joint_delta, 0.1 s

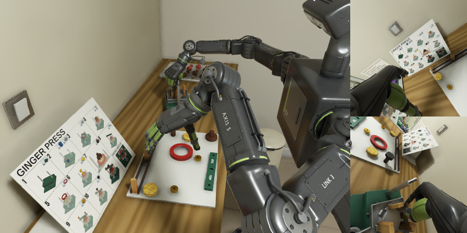R joints 84 72 -87 66 121 -61 -74, 528 -489 129, 16 -10 -98, 57 82 1, 0, tips 15 36 124, 16 57 125, 7 45 63, -10 43 56, -22 42 51. L joints 90 51 -59 121 71 -102 62, 449 195 307, 0 0 -100, -100 0 0, 96, tips 15 12 123, 21 -106 124, 4 -106 125, -13 -107 122, -28 -104 102. Torso joints 440. Base. Camera 385 726 736, 9 -84 -54, -99 -11 -1

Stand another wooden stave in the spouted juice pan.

R500501500501500500500501t500501500i500499500m500500501r500500500l500500500 B500500500
